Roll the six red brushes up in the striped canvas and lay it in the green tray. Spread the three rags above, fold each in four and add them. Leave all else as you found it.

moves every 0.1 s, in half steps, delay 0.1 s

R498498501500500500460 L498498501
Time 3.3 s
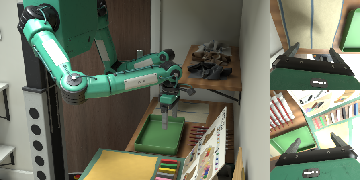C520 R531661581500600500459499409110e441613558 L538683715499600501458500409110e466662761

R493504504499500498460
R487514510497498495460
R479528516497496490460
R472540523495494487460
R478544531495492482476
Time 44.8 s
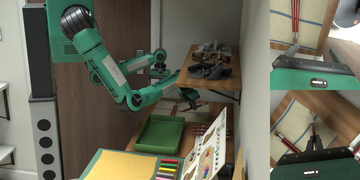C520 R573696697533591526563499422010e489651617 L532689741500600500403500524110e444663747

R454502540500464500500
R450504538500464500500
R449504536501466502500
R447504537503466501500
R447504537502464499500
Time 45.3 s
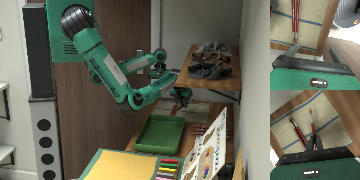C520 R561697708523591535584500446010e489651616 L532689741500600500403500524110e444663747

R448504534500464500500
R452504530500466500500
R458506527500468500500
R467512519500478500500
R477514513
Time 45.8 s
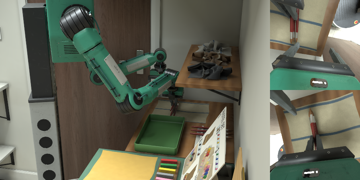C520 R549699716511591541597500474010e490651617 L532689741500600500403500524110e444663747

R485516506
R492514502
hold
hold
hold
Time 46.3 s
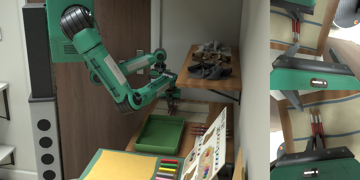C520 R546702717510591541597500476010e488652618 L532689741500600500403500524110e444663747

R497498499500500500516
hold
hold
hold
hold
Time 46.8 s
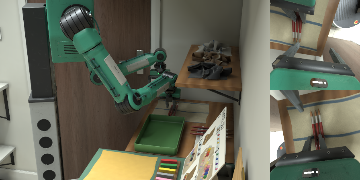C520 R546702717510591541597500476026e488652618 L532689741500600500403500524110e444663747

hold
R499494498
R501484497
R505476493500502500500
R513470486500508500500
R523472475500516500500
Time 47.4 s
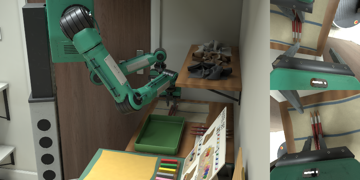C520 R547698716511591540596500474026e489651617 L532689741500600500403500524110e444663747

R535482464500528500500
R541492458500534500500
R544496456500536500500
R544494456500536500500
R543494455500536500500
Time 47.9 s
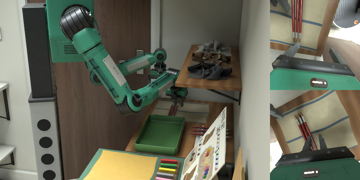C520 R558696706522591536585500447026e488652614 L532689741500600500403500524110e444663747

R545494454499536498500
R545496454499536498500
R542494453500536500500
R538494450500536500500
R532496447499536498500
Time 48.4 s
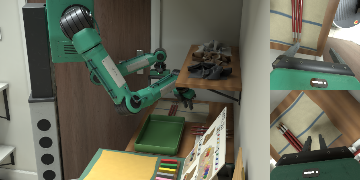C520 R570695693532591526563500422026e488652612 L532689741500600500403500524110e444663747

R525498442499536498500
R519498441500536500500
R518498439500536500500
R519498441500536500500
R518498439499536498500
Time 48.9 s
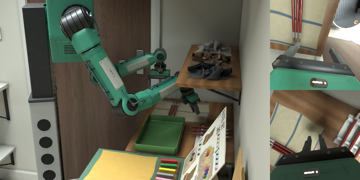C520 R577695678539591514534500406026e485653610 L532689741500600500403500524110e444663747

R517498437499536498500
R517498437500536500500
R518498439500536500500
R518498439500536500500
R517498437499534498500
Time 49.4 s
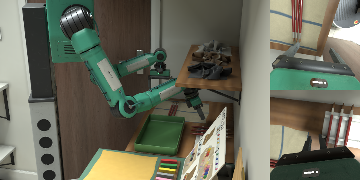C520 R582695662542591501501500400026e483654608 L532689741500600500403500524110e444663747

R514498436499532498500
R510500432500528500500
R503502425500518500500e496498468
R497506421500512500500e490498455
R494506416500510500500
